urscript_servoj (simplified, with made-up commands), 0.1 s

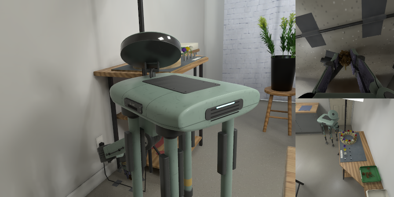R joints -26 61 106 63 -78 -52 33, 783 -163 37, 7 -25 -97, 96 27 0, 31. Torso joints 207. Base. Camera -710 568 1130, 82 -51 -28, -54 -84 -6
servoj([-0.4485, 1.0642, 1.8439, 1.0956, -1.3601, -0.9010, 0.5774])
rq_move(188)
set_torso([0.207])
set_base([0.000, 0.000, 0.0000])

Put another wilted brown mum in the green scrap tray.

servoj([-0.5204, 1.1186, 1.8456, 1.2244, -1.3491, -0.9550, 0.5258])
rq_move(196)
